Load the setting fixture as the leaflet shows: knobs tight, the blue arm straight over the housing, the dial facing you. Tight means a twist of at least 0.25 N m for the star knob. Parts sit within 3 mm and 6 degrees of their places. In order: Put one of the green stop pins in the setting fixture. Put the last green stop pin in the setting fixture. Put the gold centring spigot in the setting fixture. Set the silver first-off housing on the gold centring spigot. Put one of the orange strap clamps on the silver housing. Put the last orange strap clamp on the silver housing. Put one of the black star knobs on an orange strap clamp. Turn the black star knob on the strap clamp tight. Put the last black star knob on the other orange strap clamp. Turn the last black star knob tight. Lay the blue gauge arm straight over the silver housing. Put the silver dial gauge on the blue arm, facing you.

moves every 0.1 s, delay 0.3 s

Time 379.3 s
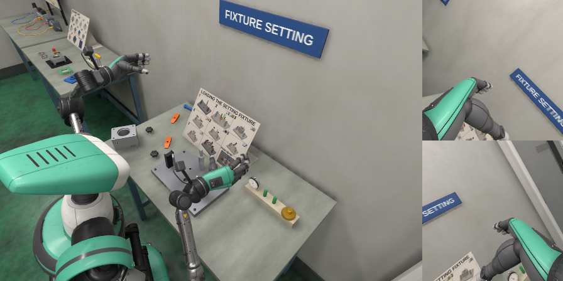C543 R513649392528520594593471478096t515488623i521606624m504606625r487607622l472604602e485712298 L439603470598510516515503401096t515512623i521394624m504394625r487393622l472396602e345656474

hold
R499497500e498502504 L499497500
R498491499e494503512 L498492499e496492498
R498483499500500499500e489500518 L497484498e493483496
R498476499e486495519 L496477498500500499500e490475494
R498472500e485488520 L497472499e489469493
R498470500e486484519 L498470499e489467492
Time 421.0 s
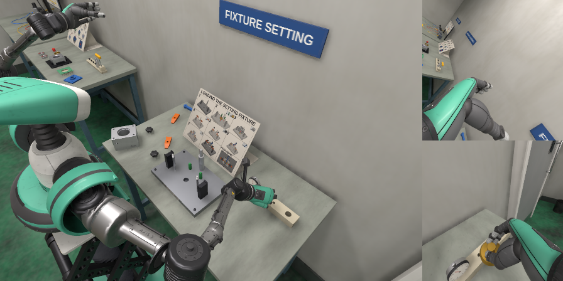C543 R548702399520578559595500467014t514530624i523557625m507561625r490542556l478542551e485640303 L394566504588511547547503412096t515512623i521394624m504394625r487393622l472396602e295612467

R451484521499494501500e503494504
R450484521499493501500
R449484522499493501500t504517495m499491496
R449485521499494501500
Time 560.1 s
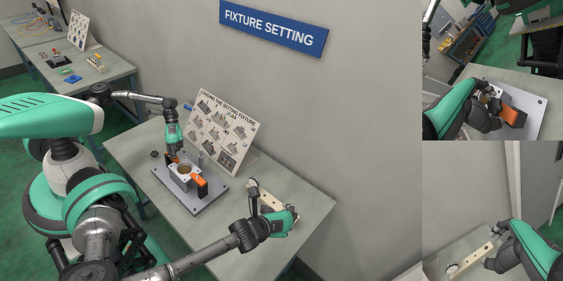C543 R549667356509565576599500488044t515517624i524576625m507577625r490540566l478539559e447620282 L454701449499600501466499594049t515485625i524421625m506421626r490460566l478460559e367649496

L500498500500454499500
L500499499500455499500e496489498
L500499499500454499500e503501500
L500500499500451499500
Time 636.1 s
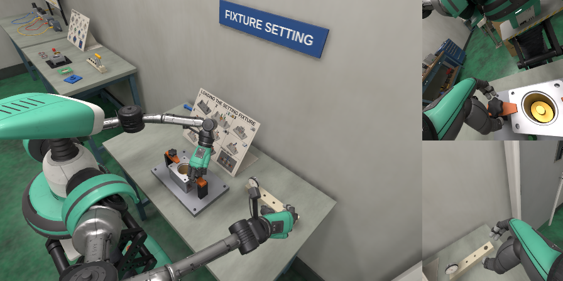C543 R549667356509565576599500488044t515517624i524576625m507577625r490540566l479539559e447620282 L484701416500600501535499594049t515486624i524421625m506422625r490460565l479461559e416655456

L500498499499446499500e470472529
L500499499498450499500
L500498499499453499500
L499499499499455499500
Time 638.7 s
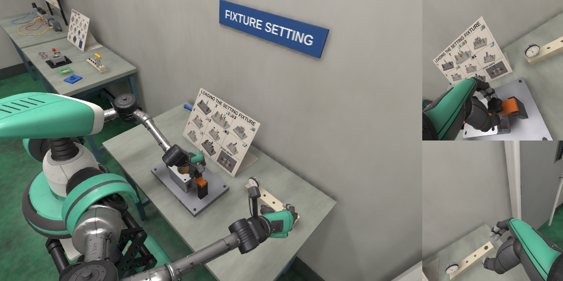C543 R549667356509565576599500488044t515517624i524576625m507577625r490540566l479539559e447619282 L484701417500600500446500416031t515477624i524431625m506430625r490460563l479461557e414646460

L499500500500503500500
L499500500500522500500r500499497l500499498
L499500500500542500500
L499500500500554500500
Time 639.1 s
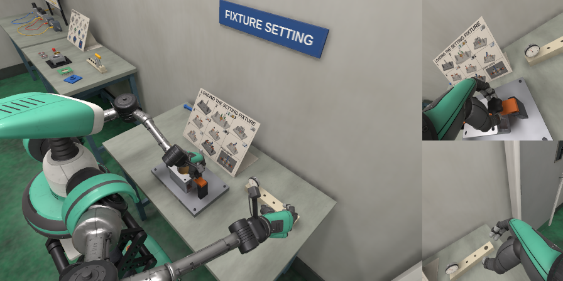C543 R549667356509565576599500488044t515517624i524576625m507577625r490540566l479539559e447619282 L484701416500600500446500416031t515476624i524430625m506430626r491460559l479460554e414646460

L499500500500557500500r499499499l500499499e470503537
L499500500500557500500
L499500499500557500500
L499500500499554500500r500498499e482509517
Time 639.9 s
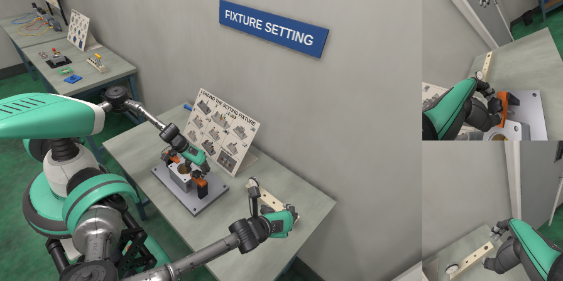C543 R549667356509565576599500488044t515517624i524576625m507577625r490540566l479539559e447620282 L484701416499600501405499532031t516476624i524430626m506430626r490457556l478458551e397649480

L499500500500554500500e524512477
L499500500500556500500
L499500500500557500500e534496460
L499500500500557500500
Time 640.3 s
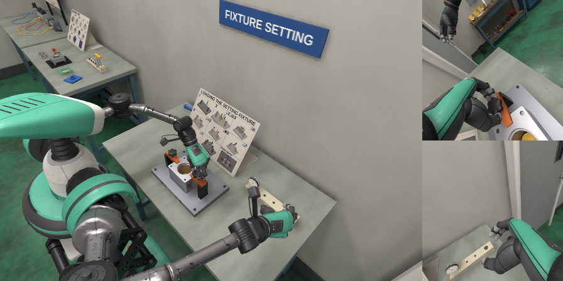C543 R549667356509565576599500488044t515517624i524576625m507577625r490540566l479539559e447620282 L484701416499600501448499586031t516477624i524431625m506431626r490457556l478458551e399657479

L500500500501555500500e536487440
L499500500501547500500t499489498i500506499m500506499
L499500500501528500500t500497500i500501500m500501500
Lt500501500i500499500m500499500
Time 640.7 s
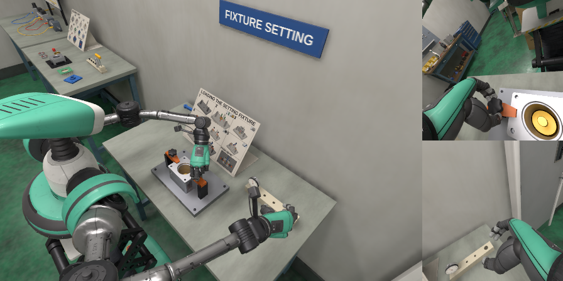C543 R549667356509565576599500488044t515517624i524576625m507577625r490540566l479539559e447620282 L484701416500600499523501597031t516477624i524431625m506431625r490457556l478458551e412657463

Li500498500m500498500
L500500501501500500500t500501500i500497500m500497500
Lt500501500i500497500m500497500
Lt500506500i500493500m500492500r500501502l500501502
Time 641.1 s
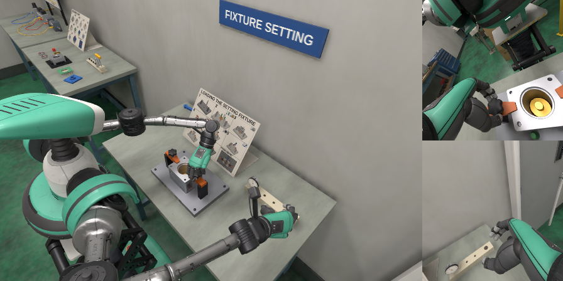C543 R549667356509565576599500488044t515517624i524576625m507577625r490540566l479539559e447620282 L484701416500600499554501584034t516480625i524430626m506430626r490457556l478458551e419654447

Li500493500r500503503l500502504
Lr500501505l500501503
Lt500501500r500501503l501502503
Ll501502503
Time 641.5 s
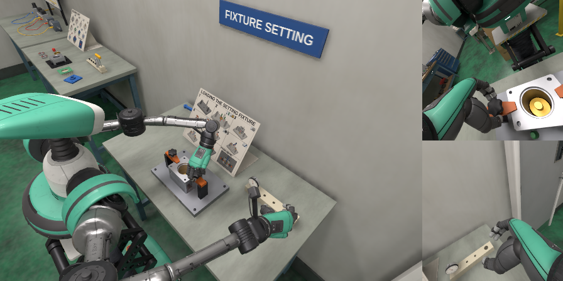C543 R549667356509565576599500488044t515517624i524576625m507577625r490540566l479539559e447620282 L484701416500600500554500584044t516483624i524424626m506424626r490458557l478459553e420654447

Lm500500499r500500502l501501503
L500500500500494500500r500500502
L500500500500476500500r500500502
L499500501500459500500r500500502l500500501e472505557
L499499502500448499500r500500502
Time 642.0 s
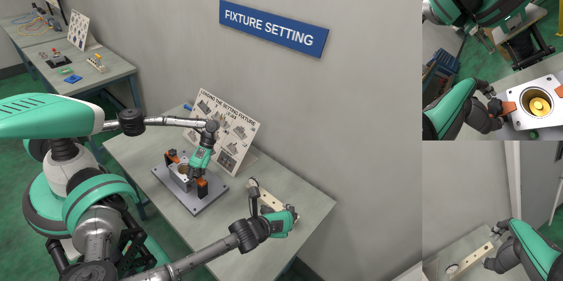C543 R549667356509565576599500488044t515517624i524576625m507577625r490540566l479539559e447620282 L484701416500600500554500584049t515485624i524421626m506421626r490459561l479462557e420654447

L498499502499444499500r500500502l500499501
L499499500499443499500e463492546
L499499499499443499500r500501501
L500498498499447499500
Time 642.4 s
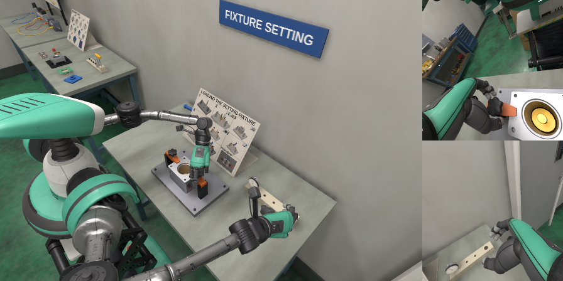C543 R549667356509565576599500488044t515517624i524576625m507577625r490540566l479539559e447620282 L484701417500600502510498599049t515485624i524421626m506421625r490459564l479462559e411655464

L500498499498451499500e481466514
L500498499499455499500
L499499500499456499500e496471498
L499500499499456499500e503494496
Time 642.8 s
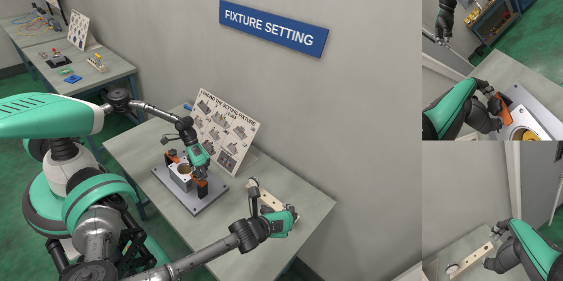C543 R549667356509565576599500488044t515517624i524576625m507577625r490540566l479539559e447620282 L484701416499600501432499573049t515485624i524421626m506421625r490460566l479461559e397646480

L500500499499451500500
L501499499500446500500
L501499499501443500500
L500500499501443500500
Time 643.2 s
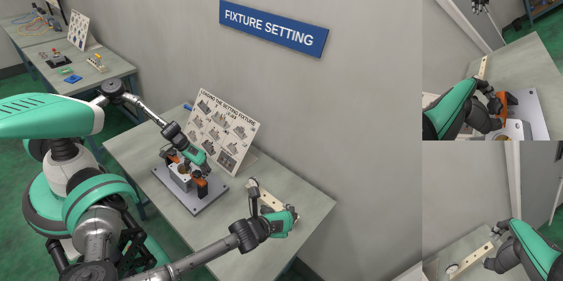C543 R549667356509565576599500488044t515517624i524576625m507577625r490540566l479539559e447620282 L483701417499600500404499529049t515485624i524421626m506421625r490460566l479461559e396639479

L500500500500443500500e532518465
L500500500500445500500t500498500i500502500m500502500e531530464
L499501500500462501500t500495500i500505500m500504500
L499500500501483501500i500505500m500504500
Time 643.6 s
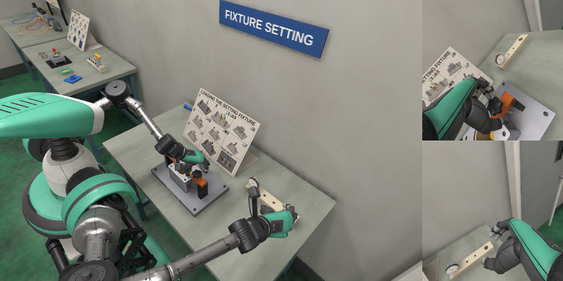C543 R549667356509565576599500488044t515517624i524576625m507577625r490540566l479539559e447619282 L484701417500600500411500455049t515485624i524421626m506421625r490460566l479461559e405637470

Lt499495500i500506500m500504501
Lt499496500i500506500m500504501
Lt500496500i500506500m500505500
Lt500496500i500501500m500506500
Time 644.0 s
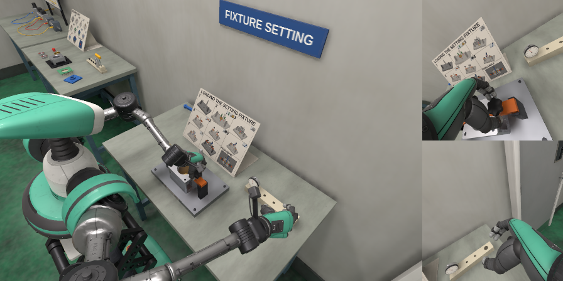C543 R549667356509565576599500488044t515517624i524576625m507577625r490540566l479539559e447619282 L484701417500600500445500416041t516482625i524425626m506425625r490460566l479461559e413645460

Lt500500499m500506500
Lt500496499i499504499m500502499
L499500499t501489498i499508499m500504498r500499498l500500499
Lt502483497i499511498m500507497r500500497l501500497
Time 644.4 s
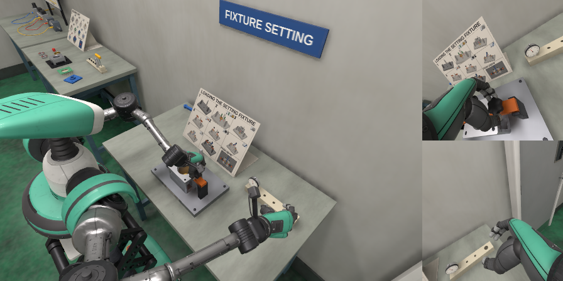C543 R549667356509565576599500488044t515517624i524576625m507577625r490540566l479539559e447620282 L484701417500600500445500416034t515478625i524429626m506430626r490460566l479461559e413645460

Lt502482496m500508497r500500497
Li499511497r500500497l501500497
Lt501484496r500500497
Lr500500497l500500498
Lm500508497r500500497l500500498
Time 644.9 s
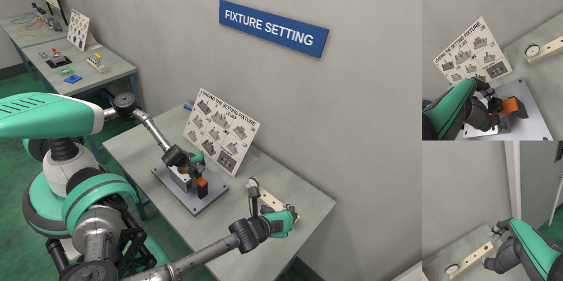C543 R549667356509565576599500488044t515517624i524576625m507577625r490540566l479539559e447620282 L484701417500600500445500416031t515476624i524430626m506430625r490460562l479461556e413645460

hold
Lr500499498l500499498
L500500499500509500500
L500500499500530500500e486510524
L500500500500548500500t502484496r499499499l500499499
L499500500500556500500
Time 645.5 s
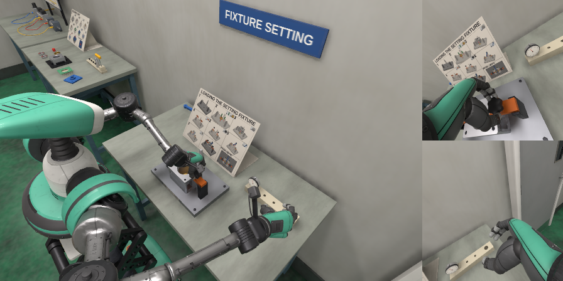C543 R549667356509565576599500488044t515517624i524576625m507577625r490540566l479539559e447620282 L484701417500600500445500416031t515476624i525430626m506430625r491460558l479460553e413645460

L499500500500557500500
L499500499500557500500r500499499l500499499
L499499499500556500500
L499499500499553500500e483510515
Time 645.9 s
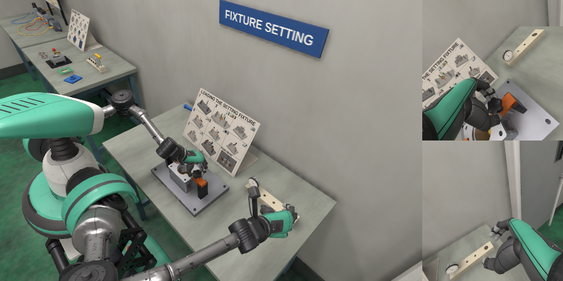C543 R549667356509565576599500488044t515517624i524576625m507577625r490540566l479539559e447620282 L484701417499600500410500457031t515476624i525431626m506430625r490459557l478459552e406648471

L499500500499551500500
L499499500499549500500
L499500500499549500500
L499500500500552501500e518514483
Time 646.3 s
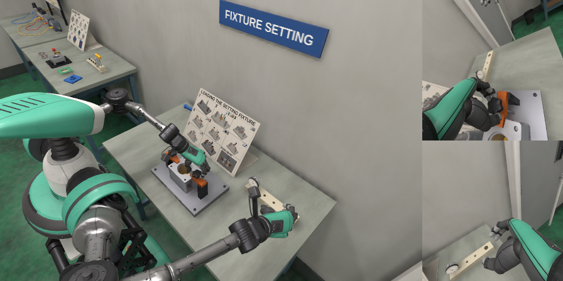C543 R549667356509565576599500488044t515517624i524576625m507577625r490540566l479539559e447620282 L484701417499600501405499531031t515476624i525430626m506430625r490458556l478458551e397652481

L499500500500555501500
L499500499500557500500e533503464
L498500499500557500500e535489457
L499500500500556500500
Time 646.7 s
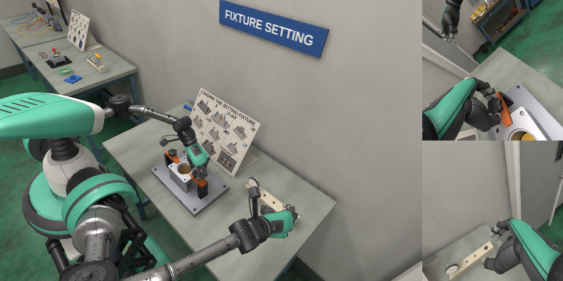C543 R549667356509565576599500488044t515517624i524576625m507577625r490540566l479539559e447619282 L484701417500600500446499584031t515476624i525430626m506430625r490458556l478458551e400659478

L499500500501554500500t504484497r500499500e535484437
L499499500501540500500t502492499i499505499m500504499
L499499500501520500500t499500500i500499500m500499500r500501500
Lt499500500m500498500r500501500
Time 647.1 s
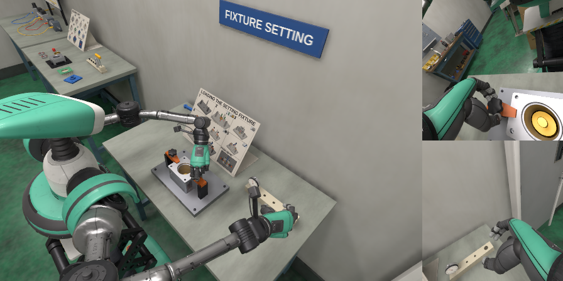C543 R549667356509565576599500488044t515517624i524576625m507577625r490540566l479539559e447620282 L484701416500600499530501595031t514477624i524431625m506431625r490458556l478458551e416655454

Lt499500499i500498500m500497500
L499500501501500500500t499501499i500497500m500497500
Lt500502500i500496500m500496500
Lt500507500i500492500m500493500r500502502l500501501
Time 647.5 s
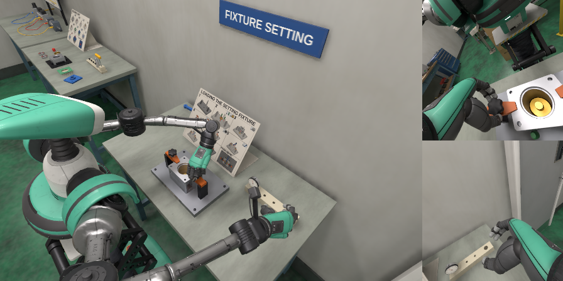C543 R549667356509565576599500488044t515517624i524576625m507577625r490540566l479539559e447620282 L484701416500600499554501584034t515479625i524430626m506430625r490458556l478458551e419654447

L500500500t501505500r500501506l501502505
Lr500501505l500501503
Li499499500l501502505
L500500501500487500500r500500502l500501504
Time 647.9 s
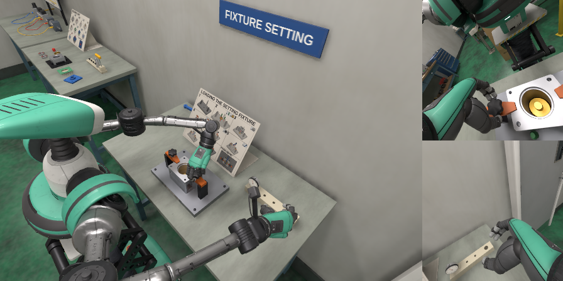C543 R549667356509565576599500488044t515517624i524576625m507577625r490540566l479539559e447620282 L484701416499600500554500584042t514482624i524425626m506425625r490459557l478458551e419654447

L501500500500467500500r500500502
L501500501500451499500r500500502l500500502e468506562
L500499501499444499500r500500502
L498499501499443499500r500500502e461494553
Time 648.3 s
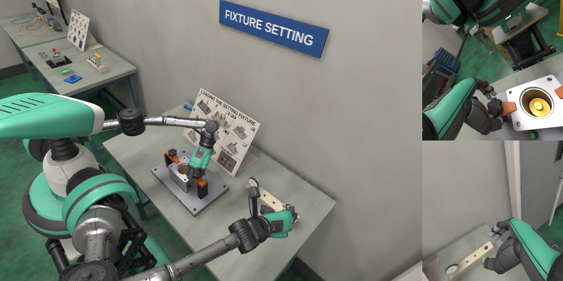C543 R549667356509565576599500488044t515517624i524576625m507577625r490540566l479539559e447620282 L484701416499600501545500590049t515485624i524421626m506421625r490460562l478461558e416655454

L499499499499443499500r500500502
L500498499499445499500
L500498498498449499500e479469518
L499498499498453499500
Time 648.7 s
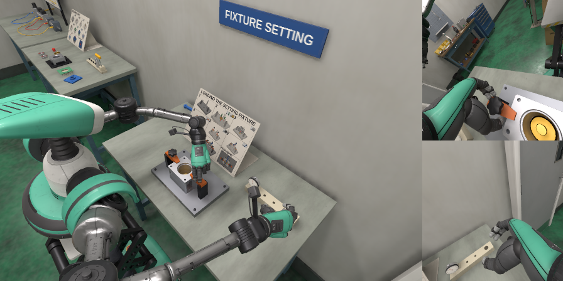C543 R549667356509565576599500488044t515517624i524576625m507577625r490540566l479539559e447620282 L484701417499600502472498596049t515485624i523421626m506421625r490460565l478461559e403653475

L499499499499455499500
L499500499500456499500e499485498
L499500499500454500500e507500494
L500499500499449500500
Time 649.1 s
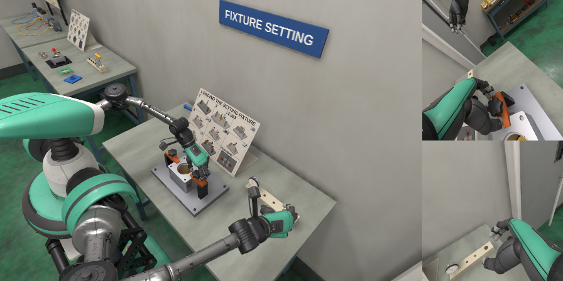C543 R549667356509565576599500488044t515517624i524576625m507577625r490540566l479539559e447620282 L484701417499600500417499556049t515485624i523421626m506421625r490460566l478461559e396640479

L501498500500445499500
L501499499501443499500
L500500499501442500500e532504463
L500500499500442500500e533524462
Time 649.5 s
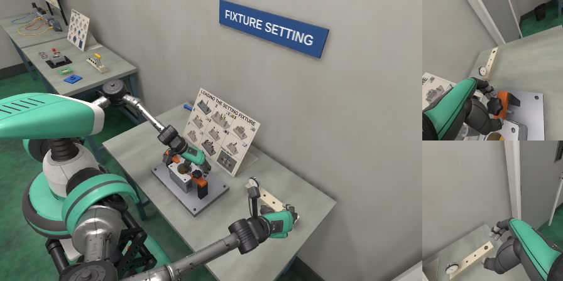C543 R549667356509565576599500488044t515517624i524576625m507577625r490540566l479539559e447620282 L484701417499600500400499503049t515485624i523421626m506421625r490460566l478461559e399640477

L499500499500452501500t500495500i500505500m500505500
L499501500500473501500
L499500501501491501500t500495500i500505500m500505500
Lt500496500i500505500m500505500
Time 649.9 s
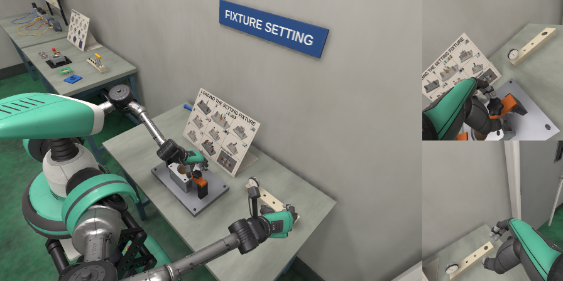C543 R549667356509565576599500488044t515517624i524576625m507577625r490540566l479539559e447620282 L484701416501600500427500431049t515485624i523421626m506421625r490460566l478461559e410642465

Li500505500m500505500
Lt500497500i500506500m500505500
L500500499t500497500i500501500m500499500
Lt500499500i500502500m500501500
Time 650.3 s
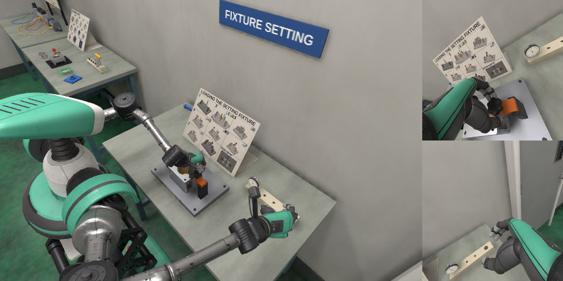C543 R549667356509565576599500488044t515517624i524576625m507577625r490540566l479539559e447620282 L484701417500600500446500416037t515480624i523427626m506428625r490460566l478461559e414645460

Lt501492499i500505499m500504499r500500499l501500499
Lt501486497i499509497m500508497r500500497l501500497
Lt501484496i499510497m500509497
Lt501484496i499511497m500510497r500500497l500500497
Lr500500497
Lr500500497l500499498
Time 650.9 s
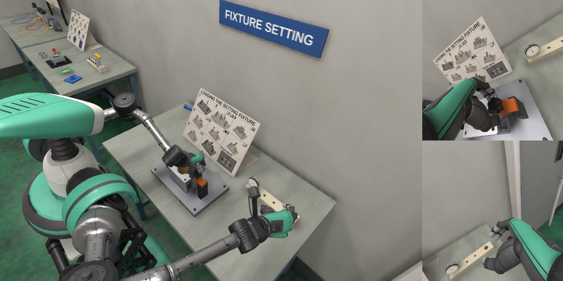C543 R549667356509565576599500488044t515517624i524576625m507577625r490540566l479539559e447620282 L484701417500600500446500416031t515477624i524430625m506430625r490460564l479461557e414645459

Lr500500497l501499498
L500499499500502500500t502481496i498512498m499511497r500500497l500499498
L500500499500519500500t503472491i497517496m499515495r500499498l500499498
L500500499500540500500t503469490i497518495m499516494r499499498e479512534
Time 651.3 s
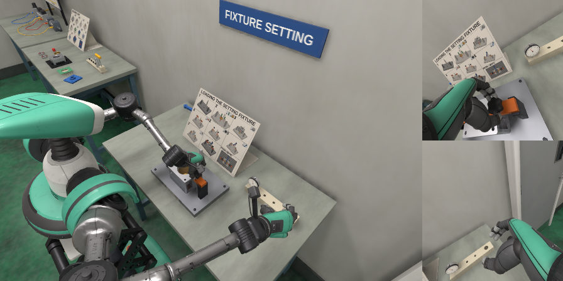C543 R549667356509565576599500488044t515517624i524576625m507577625r490540566l479539559e447620282 L484701417500600500446500416031t515477624i524431625m507431625r491460560l479460554e414645459

L499500500500554500500t504469489l500499499
L499500500500557500500r500499499l500499499
L499500500500557500500
L499500500500557500500
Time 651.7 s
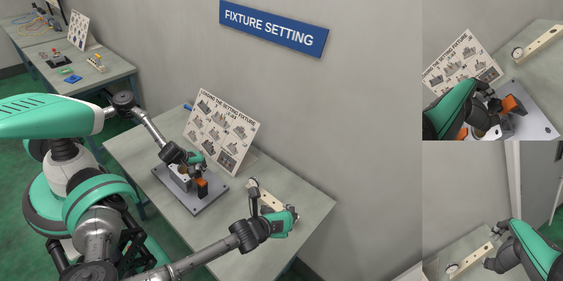C543 R549667356509565576599500488044t515517624i524576625m507577625r490540566l479539559e447620282 L484701416500600500420500440030t515476624i523431626m506431625r490459558l479459552e410646465

L500500500499555500500t502470489r499499499e480509518
L500500500499552500500
L500500500499550500500
L500500500500549500500
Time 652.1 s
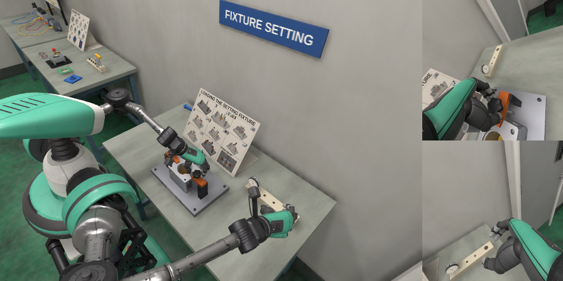C543 R549667356509565576599500488044t515517624i524576625m507577625r490540566l479539559e447620282 L484701416500600501401499514030t516476624i523431626m505431625r490458557l478458551e399651479

L500500500500550500500
L500500500500553500500e522512478
L500500500500556500500
L499500500500558500500e535495460
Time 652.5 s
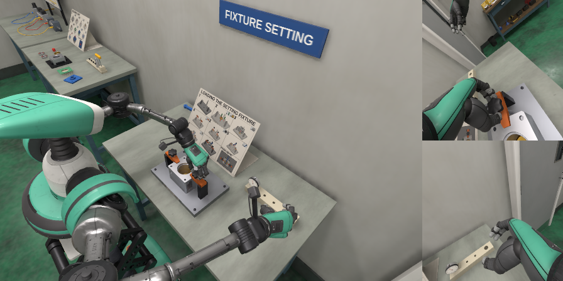C543 R549667356509565576599500488044t515517624i524576625m507577625r490540566l479539559e447619282 L484701416500600500439499579030t516476624i523431626m505432625r490458556l478458551e399658478

L499500500500557500500e537485452
L500500500501555500500
L500500499501548500500t501478494i499513497m500511496
L499500499501530500500t500494499i500504499m500503499
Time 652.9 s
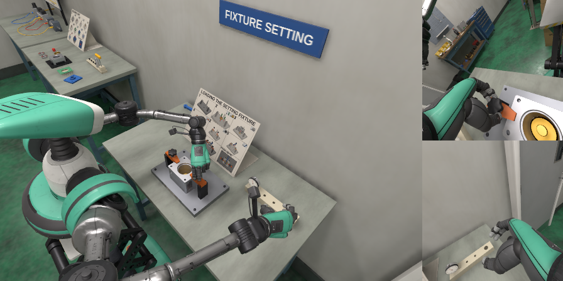C543 R549667356509565576599500488044t515517624i524576625m507577625r490540566l479539559e447620282 L484701416500600499512501599030t516476624i523431626m505432625r490458556l478458551e411658464

L499500500501512500500t499500500i500499500m500499500
Lt499500500m500498500
L500500501t499500500i499497500m500497500
Lt500501500i500497500m500497500
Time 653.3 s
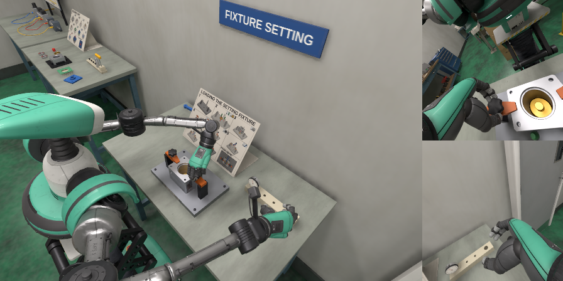C543 R549667356509565576599500488044t515517624i524576625m507577625r490540566l479539559e447620282 L484701416500600499554501584033t516479624i523431626m505431625r490458556l478458551e419655447

Lt500505500i500494500m500494500r500501502l500501501
Lt500508500i500493500m500493500r500500504l500502503
Lt499505500i500495500m501494500r500501503l501502506
Lr500501506l500501504
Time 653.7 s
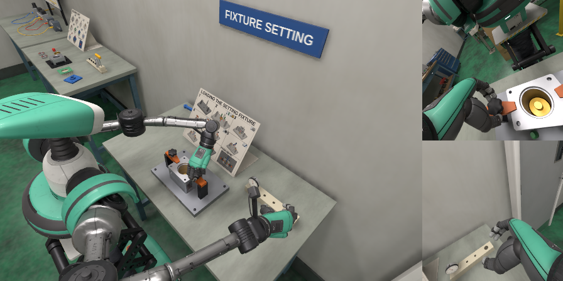C543 R549667356509565576599500488044t515517624i524576625m507577625r490540566l479539559e447620282 L484701416500600500554500584039t516481624i523426626m505427625r490458557l478458551e420654446

Ll500500503
Li501500500r500501505l500500502
L500500500500496500500r500500502
L500500500500479500500t500499500r500500502l501500501e487502533
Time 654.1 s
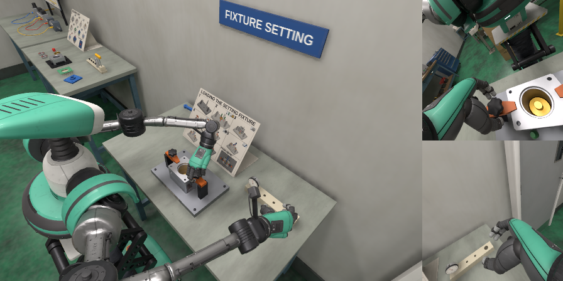C543 R549667356509565576599500488044t515517624i524576625m507577625r490540566l479539559e447620282 L484701416500600500554500584050t515486624i523421626m506421625r490460562l478460557e420654446

L500500501500460500500l501500501
L499499502500448500500
L499498501499444499500l500501501e462500557
L499498500499443499500
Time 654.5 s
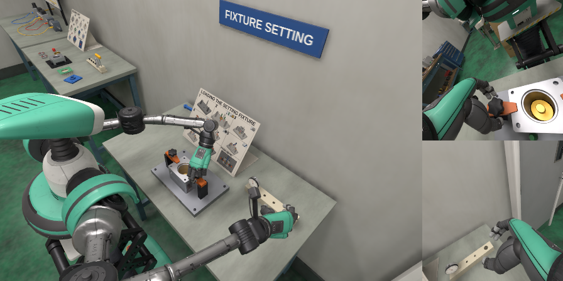C543 R549667356509565576599500488044t515517624i524576625m507577625r490540566l479539559e447620282 L484701416500600501538499592049t515486624i524421626m506421625r490460566l478460558e418655451

L499499499499443499500
L499499498498447499500e473474526
L500499499498451499500
L500498500499454499500
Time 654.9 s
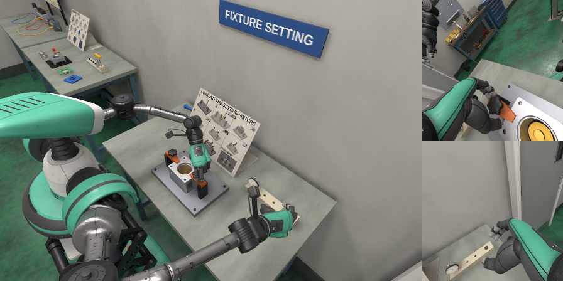C543 R549667356509565576599500488044t515517624i524576625m507577625r490540566l479539559e447620282 L484701417499600502464498593049t515485625i524421626m506421625r490460566l478461560e405655473

L499499499500455499500e495471499
L499500499500456499500e503493496
L500500499500452500500
L501499500500447500500
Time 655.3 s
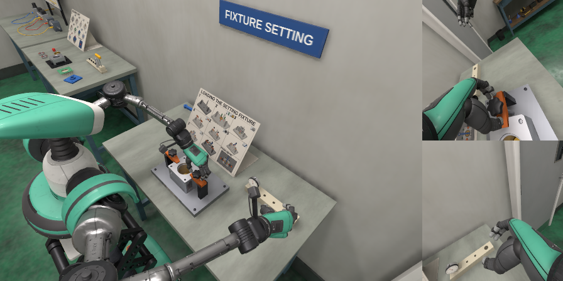C543 R549667356509565576599500488044t515517624i524576625m507577625r490540566l479539559e447620282 L484701417499600500414499551049t515485625i524421626m506421625r490460566l478461560e397643480

L501499500500444499500
L500500499500443499500
L500500499501442500500e532516464
L500500499501444501500t500498500i500503500m500502500e532529462
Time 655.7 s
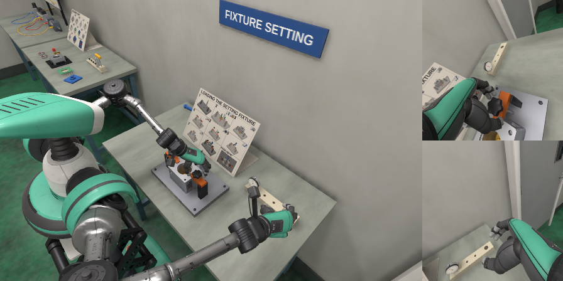C543 R549667356509565576599500488044t515517624i524576625m507577625r490540566l479539559e447620282 L484701417499600500401499485049t515485625i524421626m506421625r490460566l478461560e400639476

L499500500501460501500t500495500i500506500m500505500
L499500500501481501500i500506500m500505500
Lt500495500i500507500m500505500
Lt500496500i500507500m500505500
